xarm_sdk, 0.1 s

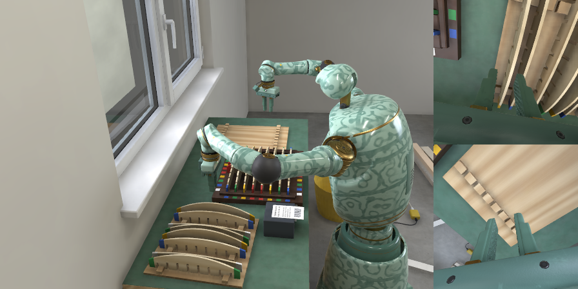R 589 -347 181, 0 0 -100, 98 -18 0, 25. L 546 379 153, -1 1 -100, -20 98 1, 25. Base. Camera -97 1543 1001, 42 -79 -45, -90 -44 -6
right.set_servo_cartesian([589.1, -346.8, 181.0, -179.8, -0.2, 79.4])
right.set_gripper_position(192)
left.set_servo_cartesian([546.2, 379.2, 152.9, 179.3, -0.3, -168.2])
left.set_gripper_position(192)
base.move(0.0, 0.0, 0.0)

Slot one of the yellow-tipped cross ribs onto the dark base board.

right.set_servo_cartesian([589.0, -346.9, 180.8, -179.7, -0.2, 79.4])
left.set_servo_cartesian([545.3, 381.5, 144.3, 179.2, -0.2, -168.2])
base.move(0.0, 0.1, 0.0)
